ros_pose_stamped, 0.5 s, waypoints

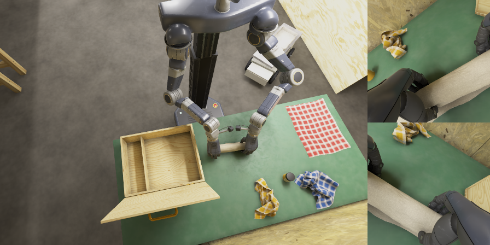R 508 -83 873, -15 16 -98, 98 -12 -17, 40, tips 15 20 124, 21 74 125, 4 76 125, -13 73 122, -28 75 109. L 528 79 873, -18 -12 -98, -98 12 17, 32, tips 15 -26 123, 21 -72 125, 4 -73 125, -13 -71 122, -28 -73 109. Base. Camera 774 -347 2060, -38 9 -92, 23 97 0
right_pose: {position: {x: 0.5076, y: -0.0828, z: 0.8728}, orientation: {x: -0.747, y: -0.655, z: 0.005, w: 0.112}}
right_gripper: {position: 0.0404}
right_thumb: {thumb_x: 0.0153, thumb_y: 0.0196, thumb_z: 0.1242}
right_index: {index_x: 0.0206, index_y: 0.0741, index_z: 0.1255}
right_middle: {middle_x: 0.0043, middle_y: 0.0757, middle_z: 0.1253}
right_ring: {ring_x: -0.0126, ring_y: 0.0734, ring_z: 0.1216}
right_little: {little_x: -0.0276, little_y: 0.0755, little_z: 0.1092}
left_pose: {position: {x: 0.5277, y: 0.0793, z: 0.8732}, orientation: {x: 0.663, y: -0.741, z: -0.018, w: 0.108}}
left_gripper: {position: 0.0320}
left_thumb: {thumb_x: 0.0153, thumb_y: -0.0256, thumb_z: 0.1233}
left_index: {index_x: 0.0208, index_y: -0.0719, index_z: 0.1249}
left_middle: {middle_x: 0.0043, middle_y: -0.0734, middle_z: 0.1245}
left_ring: {ring_x: -0.0126, ring_y: -0.0709, ring_z: 0.1217}
left_little: {little_x: -0.0279, little_y: -0.0725, little_z: 0.1093}
base: {forward: 0.0000, left: 0.0000, turn_left: 0.000}

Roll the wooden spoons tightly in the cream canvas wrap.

right_pose: {position: {x: 0.5074, y: -0.0829, z: 0.8727}, orientation: {x: -0.747, y: -0.655, z: 0.005, w: 0.112}}
right_gripper: {position: 0.0196}
right_thumb: {thumb_x: 0.0154, thumb_y: 0.0261, thumb_z: 0.1237}
right_index: {index_x: 0.0206, index_y: 0.0700, index_z: 0.1249}
right_middle: {middle_x: 0.0043, middle_y: 0.0726, middle_z: 0.1243}
right_ring: {ring_x: -0.0127, ring_y: 0.0685, ring_z: 0.1217}
right_little: {little_x: -0.0276, little_y: 0.0704, little_z: 0.1092}
left_pose: {position: {x: 0.5278, y: 0.0797, z: 0.8724}, orientation: {x: 0.663, y: -0.740, z: -0.018, w: 0.108}}
left_gripper: {position: 0.0297}
left_thumb: {thumb_x: 0.0152, thumb_y: -0.0285, thumb_z: 0.1228}
left_index: {index_x: 0.0209, index_y: -0.0692, index_z: 0.1245}
left_middle: {middle_x: 0.0043, middle_y: -0.0717, middle_z: 0.1244}
left_ring: {ring_x: -0.0126, ring_y: -0.0682, ring_z: 0.1217}
left_little: {little_x: -0.0280, little_y: -0.0698, little_z: 0.1094}
